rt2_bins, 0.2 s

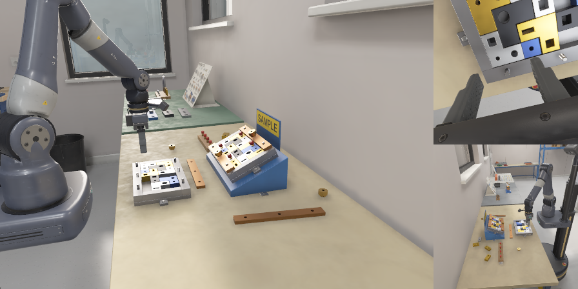R 338 229 107, 0 0 -100, 0 -100 0, 60. Base. Camera 332 -842 457, 23 92 -32, 97 -25 -3

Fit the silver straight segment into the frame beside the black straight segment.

0 128 127 128 128 128 128 116 129 138 128
